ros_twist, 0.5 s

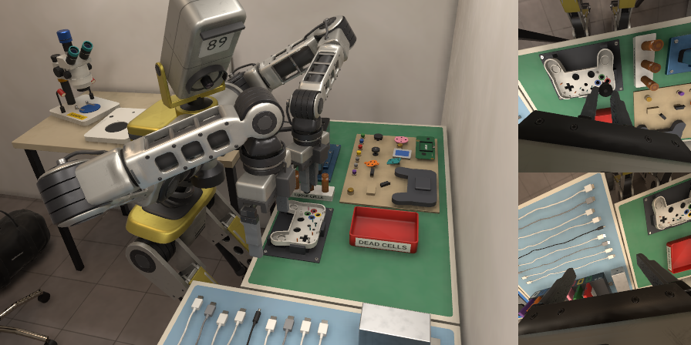R 354 -317 247, 0 0 -100, 0 100 0, 110. L 314 6 109, 0 1 -100, 29 96 1, 23. Base. Camera 607 -848 738, -37 75 -54, 92 39 -9

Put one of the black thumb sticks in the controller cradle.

right_twist: {linear: {x: 0.000, y: 0.000, z: 0.000}, angular: {x: 0.00, y: 0.00, z: 0.00}}
right_gripper: {position: 0.110}
left_twist: {linear: {x: -0.014, y: -0.058, z: -0.056}, angular: {x: 0.00, y: 0.00, z: -0.10}}
left_gripper: {position: 0.019}
cmd_vel: {linear: {x: 0.000, y: 0.000}, angular: {z: 0.000}}
